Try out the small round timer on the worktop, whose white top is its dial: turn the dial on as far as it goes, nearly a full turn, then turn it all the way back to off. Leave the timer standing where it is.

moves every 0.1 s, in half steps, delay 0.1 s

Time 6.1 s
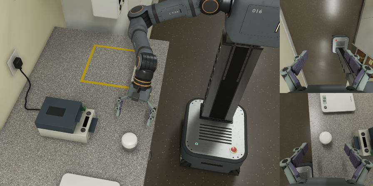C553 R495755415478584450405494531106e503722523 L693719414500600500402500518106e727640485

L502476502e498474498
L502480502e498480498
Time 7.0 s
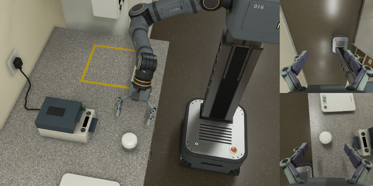C553 R495756414479585452405495532105e506726520 L693715414500600500402500518106e727636485

R491544473534530470460
R495546470541534469460
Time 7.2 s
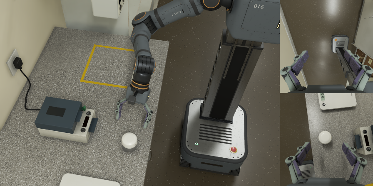C553 R493759413482589458408499538084e512734511 L693715414500600500402500518106e727636485

R499544470545534468467
R502534473546532472500
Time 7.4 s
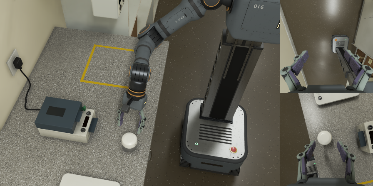C553 R492762411486593467411502545062e515737504 L693715413500600500402500518106e727636485

R502526477545528476500
R503514481538522482500
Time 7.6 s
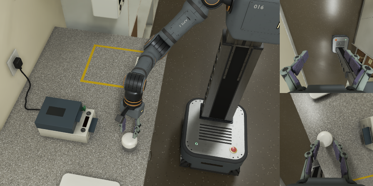C553 R492766408493598483416504555044e523737487 L693715413500600500402500518106e727637485

R502510488530518487500
R501514494
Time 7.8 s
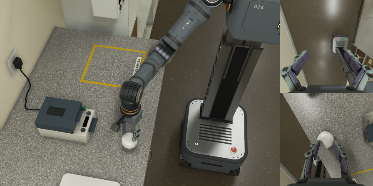C553 R492768406498600494420502560044e526733479 L693715413500600500402500518106e727637485

R500522500
R500528502
